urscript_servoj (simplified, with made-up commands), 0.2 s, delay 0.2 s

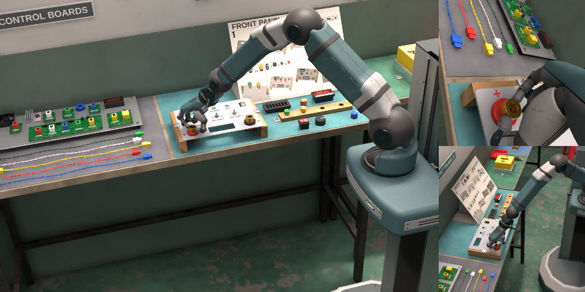R joints 50 43 93 7 0, 490 -482 57, 0 0 -100, 65 -76 0, 15, tips 20 27 106, 17 70 108, 6 44 70. Torso joints 587. Base. Camera 739 1173 1117, -16 -81 -56, -97 24 -6
servoj([0.8659, 0.7437, 1.6236, 0.1292, 0.0010])
rq_move(216)
set_thumb([0.020, 0.027, 0.106])
set_index([0.017, 0.070, 0.108])
set_middle([0.006, 0.044, 0.070])
set_torso([0.587])
set_base([0.000, 0.000, 0.0000])

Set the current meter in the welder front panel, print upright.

servoj([0.8623, 0.7443, 1.6230, 0.1292, 0.0052])
rq_move(212)
set_thumb([0.018, 0.025, 0.106])
set_index([0.017, 0.071, 0.108])
set_middle([0.006, 0.044, 0.073])
set_base([0.000, 0.000, 0.0021])
